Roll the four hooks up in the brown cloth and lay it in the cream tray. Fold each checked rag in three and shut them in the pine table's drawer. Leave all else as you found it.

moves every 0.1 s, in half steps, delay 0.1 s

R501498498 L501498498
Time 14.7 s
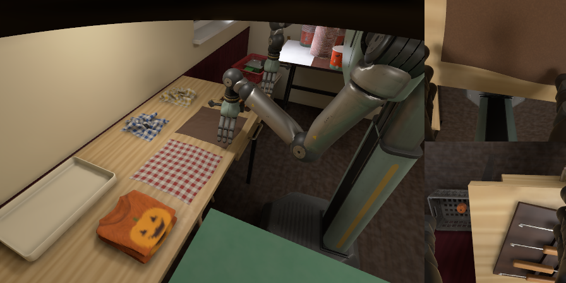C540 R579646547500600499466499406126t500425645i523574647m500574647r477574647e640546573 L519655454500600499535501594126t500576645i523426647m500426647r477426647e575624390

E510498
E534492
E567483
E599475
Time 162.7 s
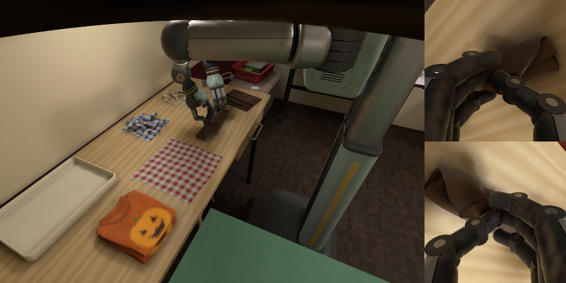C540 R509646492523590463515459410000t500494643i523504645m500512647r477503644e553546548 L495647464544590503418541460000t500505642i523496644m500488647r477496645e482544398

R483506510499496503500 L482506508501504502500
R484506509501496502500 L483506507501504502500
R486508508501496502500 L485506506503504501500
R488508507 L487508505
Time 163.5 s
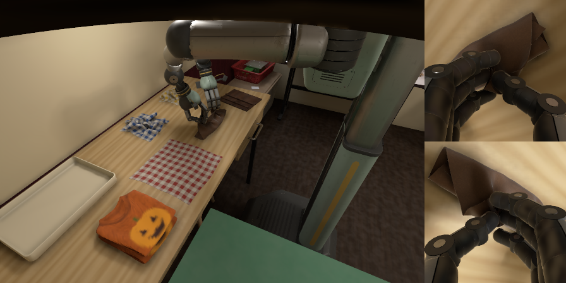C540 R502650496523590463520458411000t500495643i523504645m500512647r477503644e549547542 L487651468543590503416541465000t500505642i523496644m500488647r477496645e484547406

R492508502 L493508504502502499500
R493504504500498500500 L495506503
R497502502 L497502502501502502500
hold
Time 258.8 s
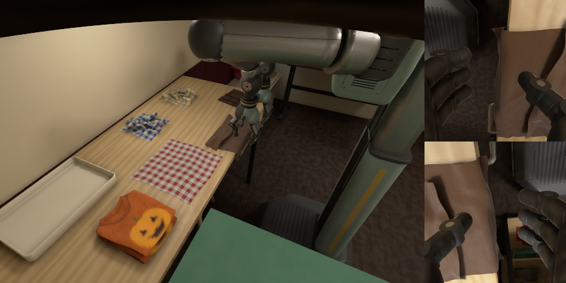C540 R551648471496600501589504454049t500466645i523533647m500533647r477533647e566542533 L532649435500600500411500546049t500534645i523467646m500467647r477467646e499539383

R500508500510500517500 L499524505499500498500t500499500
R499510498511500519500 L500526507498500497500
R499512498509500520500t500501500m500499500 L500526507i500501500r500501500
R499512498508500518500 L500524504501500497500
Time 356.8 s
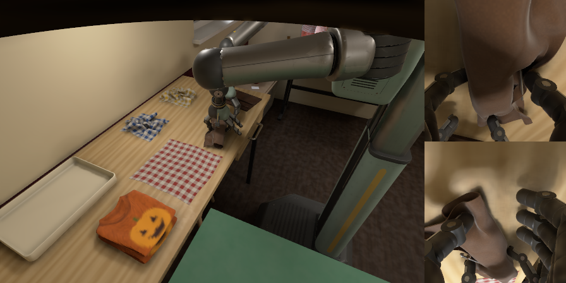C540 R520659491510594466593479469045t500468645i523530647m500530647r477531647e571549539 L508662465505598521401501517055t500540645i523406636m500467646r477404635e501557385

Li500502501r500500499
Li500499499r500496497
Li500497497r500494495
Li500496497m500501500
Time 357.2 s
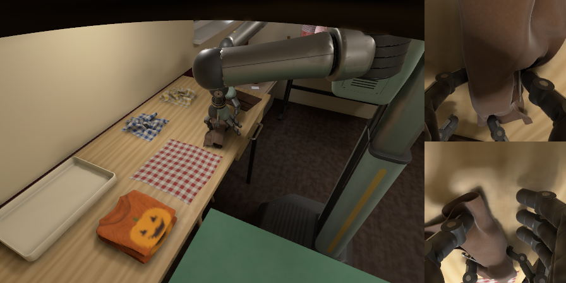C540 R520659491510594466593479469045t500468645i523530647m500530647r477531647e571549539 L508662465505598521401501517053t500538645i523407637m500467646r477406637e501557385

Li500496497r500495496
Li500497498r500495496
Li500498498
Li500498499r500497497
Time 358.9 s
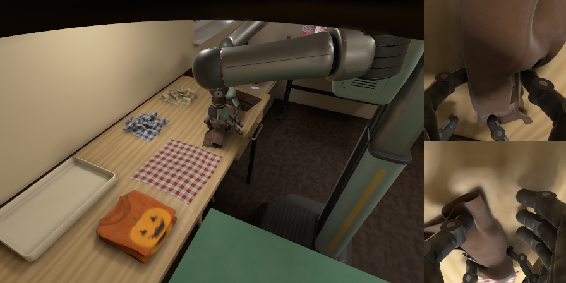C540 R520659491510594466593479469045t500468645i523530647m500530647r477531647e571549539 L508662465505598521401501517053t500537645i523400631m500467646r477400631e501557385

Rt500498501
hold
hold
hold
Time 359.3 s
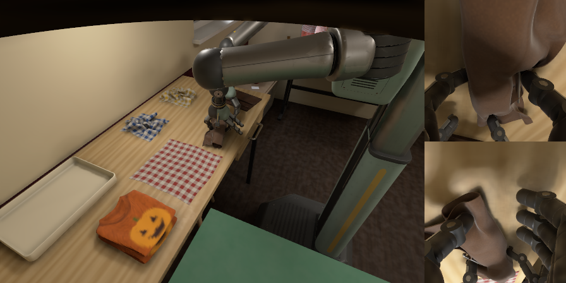C540 R520659491510594466593479469045t500468645i523530647m500530647r477531647e571549539 L508662465505598521401501517053t500537645i523400631m500467646r477399630e501557385

hold
hold
hold
L500500500500502500500m500501500
L498498501499504503500i500499499m500499500
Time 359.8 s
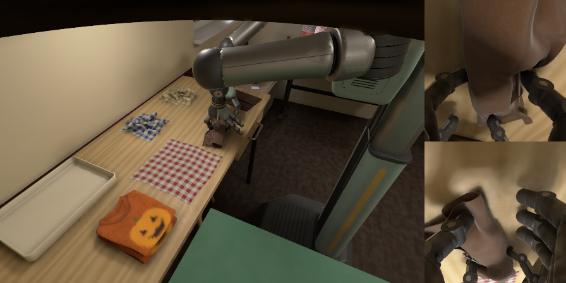C540 R520659491510594466593479469045t500468645i523530647m500530647r477531647e571549539 L508662466505598521402501517053t500537645i523400631m500467646r477399630e501557385

L498498501499504503500t500503500i500498499m500495501r500499499
Rt500497501 L498498501501504502500t500501500i500498498m500497500
L497498502501504502500t500504500m500494500
L497498502501506502500t500501500m500498500r500498498
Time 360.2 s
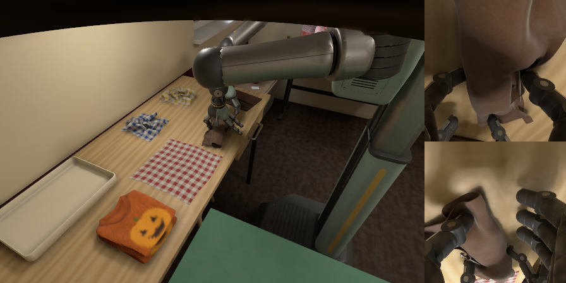C540 R520659491510594466593479469045t500468645i523530647m500530647r477531647e571549539 L507662466504598521402500520057t500538645i523398630m500464647r477399631e501557386

L498498504500512500500t500504500i500496497m500496500
L499498505500518500500t500502500i500496496m500499500
L501498509500520500500t500505500m500496500
L500498512499520503500t500502500i500499499m500499500
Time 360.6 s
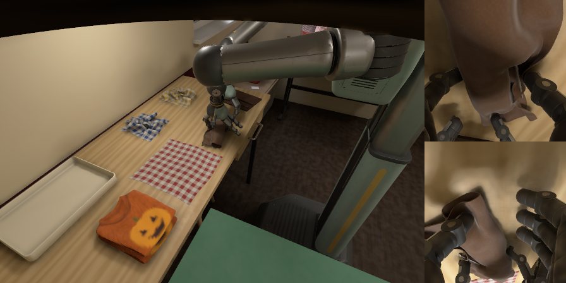C540 R520659491509594466593479469045t500468645i523530647m500530647r477531647e571549539 L507662467506598520405499532064t500541645i523398629m500460647r477399631e501556388

L502498511499520503500t500505500m500496500
L501498509501520502500t500502500m500499500
L502498508500518500500t500505500m500495500e502490520
L504498507500514500500t500502500m500499500
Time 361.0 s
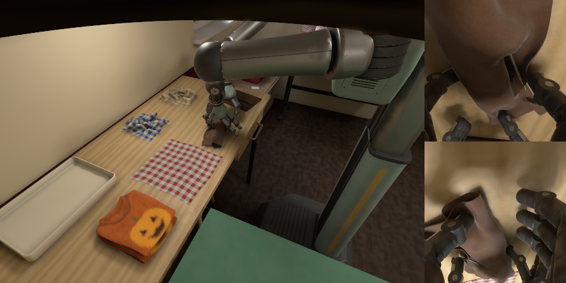C540 R520659491509594466593479469045t500468645i523530647m500530647r477531647e571549539 L507662469508598519410498545069t500544645i523397629m500457647r477399631e501555390

L504498507500514500500t500505500m500495500
L503500505500514500500t500502500m500498500
L503500505500514500500t500505500m500495500
L505498504500514500500t500507500m500493500
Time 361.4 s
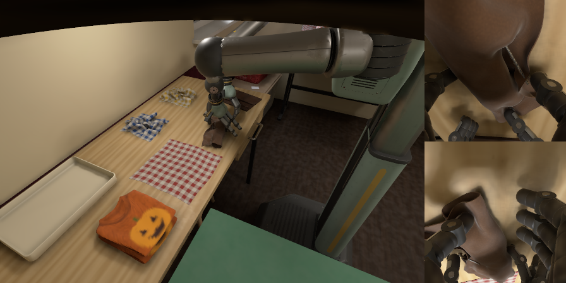C540 R520659491509594466593479469045t500468645i523530647m500530647r477531647e571549539 L507662471510598518416499554076t500548645i523397629m500454647r477399631e501553393

Lt500507500m500493500
L500498500500502500500
hold
hold
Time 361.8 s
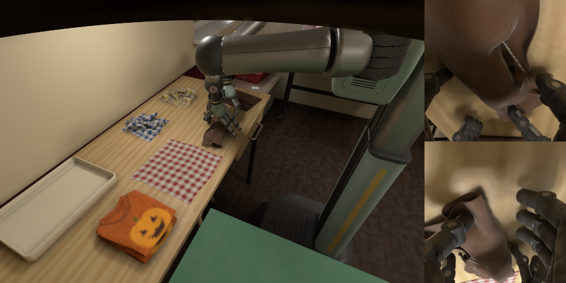C540 R520659491509594466593479469045t500468645i523530647m500530647r477531647e571549539 L507662472511598518419499558089t500554645i523397629m500447647r477399631e502553395

L503498498501502502500t500500499m500501500
L503498498501506502500t500498500r500498498
L503498498501508502500t500496500m500503500r500499499
Rt500498500 L505498497501506502500t500493500i500504503m500508500r500501500
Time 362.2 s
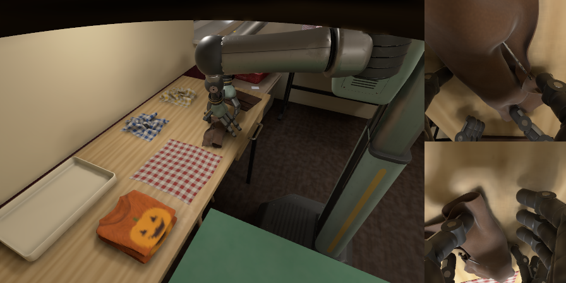C540 R520659491509594466593479469045t500468645i523530647m500530647r477531647e571549539 L508661471511598518421498561088t500554645i523397629m500447647r477399631e501552395

Lt500498500i500501500m500502500r500498498
L503498498500496500500t500499500m500503500r500498498
L503498498500494500500t500495500i500502502m500508500r500498498
L504500495501494502500t500500499i500498499m500502500r500496496
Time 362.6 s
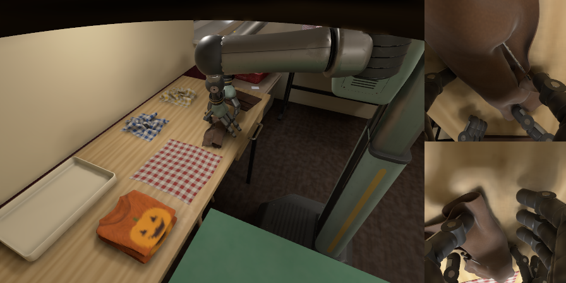C540 R520659491510594466593479469044t500468645i523530647m500530647r477531647e571549539 L508661471510598518421497561081t500550645i523399630m500452647r477401633e501552394

L503500494501494502500t500499500m500502500
L503498494500494500500t500496500i500500501m500506499r500497497
L503498494500494500500t500498500i500499499m500499500r500496496
L503498494500494500500t500499500m500499500r500495496
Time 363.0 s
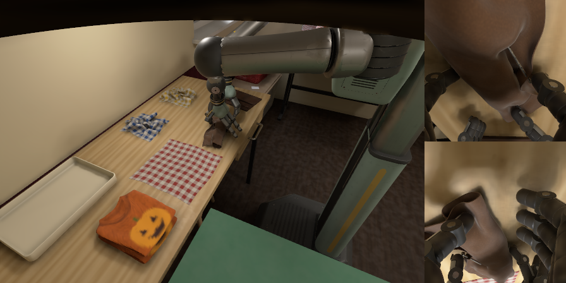C540 R520659491510594466593479469045t500468645i523530647m500530647r477531647e571549539 L509661470509598519418496557071t500547645i523398630m500458646r477403634e501553392

L501498495500494500500i500499499m500501500
L501498495500492500500t500499500m500501500
L500500493501494502500t500499500
L500500493501494502500t500494500i500499499m500508500r500499499
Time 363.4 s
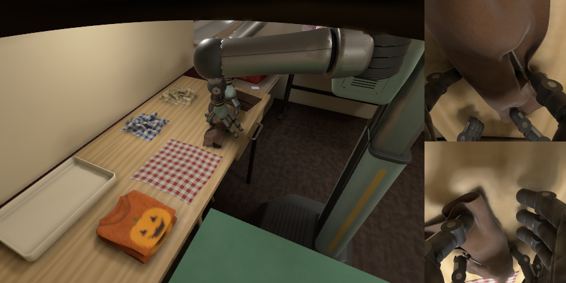C540 R520659491510594466593479469045t500468645i523530647m500530647r477531647e571549539 L509661469507598520415496552072t500547645i523399631m500457647r477399630e501553390

L501498495500494500500t500499500i500498498m500501500r500499499
L502498496500494500500t500499500m500501500
Lt500494500i500499499m500507499r500499499
Lt500491500i500502502m500512499r500503503
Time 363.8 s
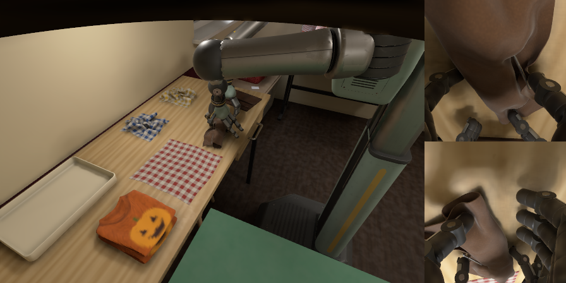C540 R520659491510594466593479469045t500468645i523530647m500530647r477531647e571549539 L509661468507598520413496549067t500545645i523400632m500460647r477399631e501553389

Lt500494500i500505504m500508499r500506505
Lt500495500m500505500
Rt500497501 Lt500496500m500503500
Lm500502500r500501500
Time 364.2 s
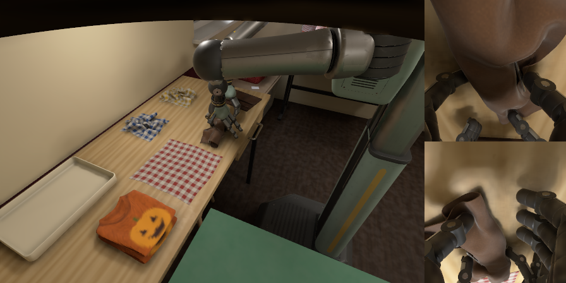C540 R520659491510594466593479469045t500468645i523530647m500530647r477531647e571549539 L509661468507598520413496549053t500539645i523405636m500468646r477404635e501554389

Lr500498498
Li500499499m500501500r500497497
Rt500498501 Li500498498r500498499
Lr500499499
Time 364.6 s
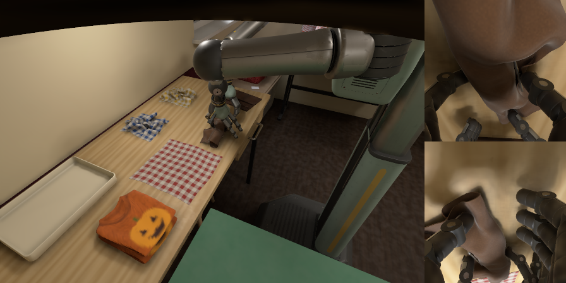C540 R520659491510594466593479469045t500468645i523530647m500530647r477531647e571549539 L509661468507598520413496549051t500537645i523405636m500468646r477404634e501554389

Li500497498r500499499
Li500497498m500501500r500498498
Lt500499500i500498498r500495496
Li500498498
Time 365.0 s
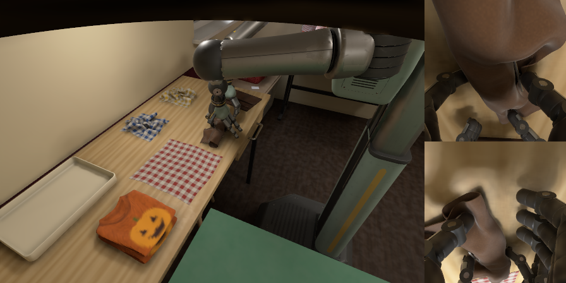C540 R520659491509594466593479469044t500468645i523530647m500530647r477531647e571549539 L509661468507598520413496549051t500537645i523401632m500468646r477404635e501553389

Li500498498
hold
hold
L500498500t500501500m500498500r500499499
Rt500497500 L498498501t500499500i500496496r500499499
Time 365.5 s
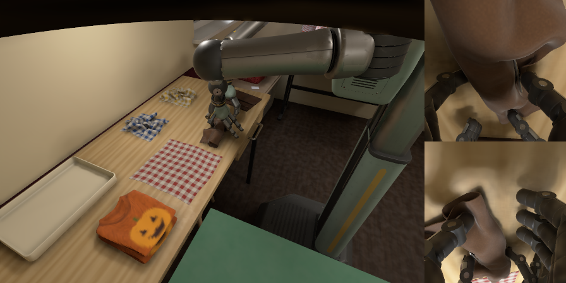C540 R520659491509594466593479469044t500468645i523530647m500530647r477531647e571549539 L509661468507598520413496549051t500537645i523402634m500468646r477399631e501553389

L495498503t500503500m500494500r500498498
L493498504t500500499m500498500
L495498503t500504500i500493494m500495500r500497497
L499498503t500501500m500499500
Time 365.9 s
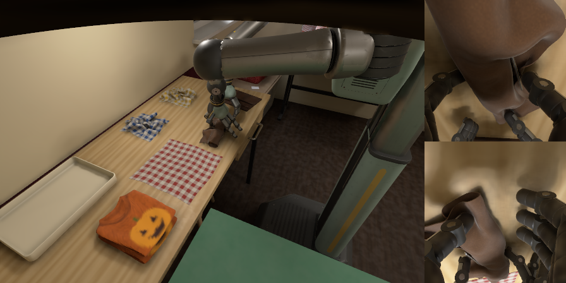C540 R520659491510594466593479469045t500468645i523530647m500530647r477531647e571549539 L507661469507598520413496549056t500538645i523403634m500464646r477400631e501553390

L502498503500506500500t500504500i500496496m500495500r500497497
L502498503500510500500t500501500i500498498m500499500
L503498505500510500500t500504500m500496500
L504498507500510500500t500501500m500499500
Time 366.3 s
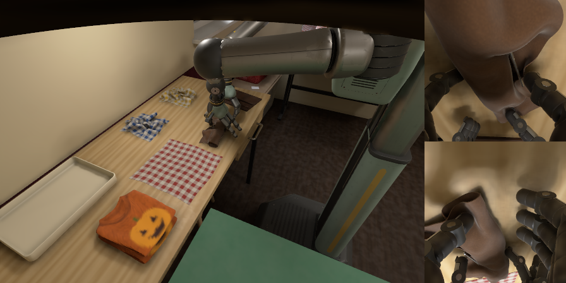C540 R520659491510594466593479469045t500468645i523530647m500530647r477531647e571549539 L507661470508598519416496554062t500540645i523397629m500461646r477400631e501553391

L505498509500512500500t500505500m500496500
L506498510500512500500t500501500m500499500
L507500512500512500500t500504500m500496500
L506500510500512500500t500501500m500499500
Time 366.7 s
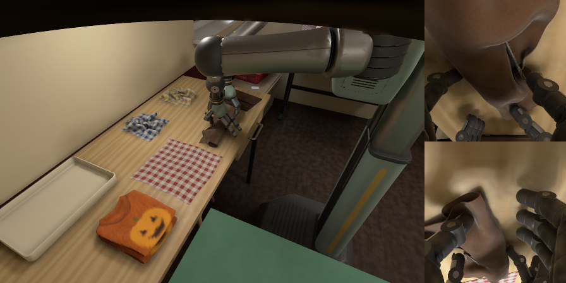C540 R520659491510594466593479469045t500468645i523530647m500530647r477531647e571549539 L508661472509598519420496560067t500543645i523397629m500458646r477400631e501553394

Rt500498501 L505498509500510500500t500504500m500496500
L504498507500510500500t500507500m500494500
L504498502500508500500t500509500m500492500
hold
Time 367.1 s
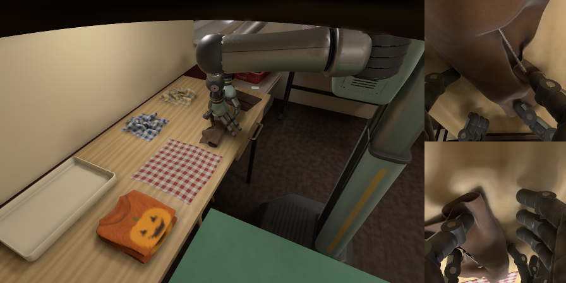C540 R520659491510594466593479469045t500468645i523530647m500530647r477531647e571549539 L509661474511598518426496567075t500547645i523397629m500454646r477400631e502552397

Lm500496500
hold
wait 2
L502500496500506500500
L503500494501514502500
